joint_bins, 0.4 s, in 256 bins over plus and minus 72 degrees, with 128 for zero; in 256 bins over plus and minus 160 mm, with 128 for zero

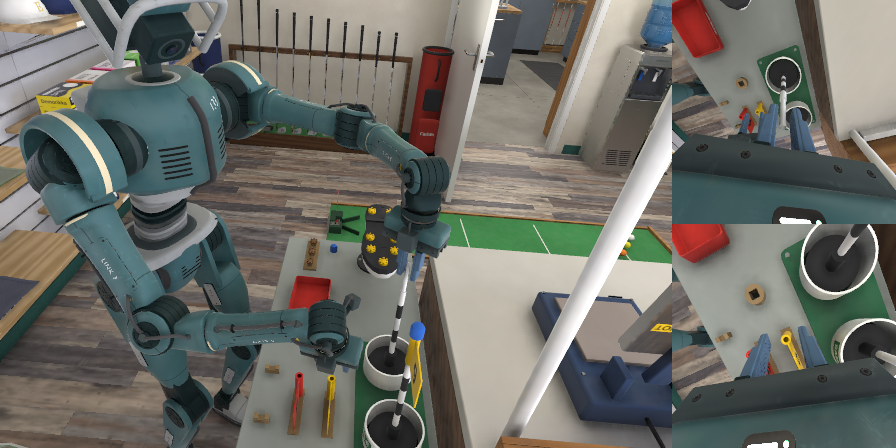R joints 38 7 -27 73 43 -99 105, 508 -73 107, -8 35 -93, 97 23 0, 40. L joints 89 6 -79 51 -98 98 -52, 589 54 300, 0 1 -100, 99 -10 0, 18. Torso joints 469. Base. Camera 750 -584 836, -37 74 -56, 87 49 6

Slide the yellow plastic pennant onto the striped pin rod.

128 128 128 128 128 128 128 92 127 128 130 128 127 128 212 42 128 128 128 128
